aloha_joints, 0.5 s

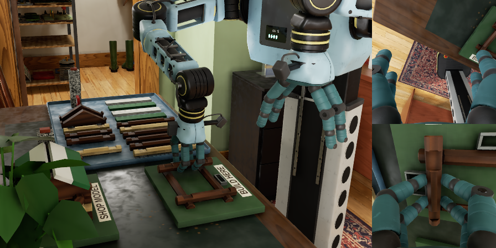R joints 83 20 -105 91 84 -84 9, 427 -78 44, -9 -19 -98, 44 87 -21, 14, tips 19 -15 130, 19 15 130, -19 15 130, -19 -15 130. L joints 101 52 -91 92 -83 97 -50, 507 264 254, 0 0 -100, 0 -100 0, 112, tips 19 66 131, 19 -66 131, -19 -66 131, -19 66 131. Torso joints 694. Base. Camera 1165 617 527, -68 -64 -35, -69 72 1
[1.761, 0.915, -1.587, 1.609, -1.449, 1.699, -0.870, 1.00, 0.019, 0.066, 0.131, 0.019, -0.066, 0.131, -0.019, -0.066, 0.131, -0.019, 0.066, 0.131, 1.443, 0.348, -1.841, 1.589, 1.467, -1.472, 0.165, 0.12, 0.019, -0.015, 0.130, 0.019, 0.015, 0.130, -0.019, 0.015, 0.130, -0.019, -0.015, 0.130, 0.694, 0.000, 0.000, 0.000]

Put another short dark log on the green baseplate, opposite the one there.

[1.761, 0.915, -1.587, 1.609, -1.449, 1.699, -0.870, 1.00, 0.019, 0.066, 0.131, 0.019, -0.066, 0.131, -0.019, -0.066, 0.131, -0.019, 0.066, 0.131, 1.431, 0.344, -1.849, 1.583, 1.448, -1.459, 0.172, 0.00, 0.019, -0.008, 0.128, 0.019, 0.003, 0.125, -0.019, 0.002, 0.125, -0.019, -0.002, 0.125, 0.694, 0.000, 0.000, 0.000]
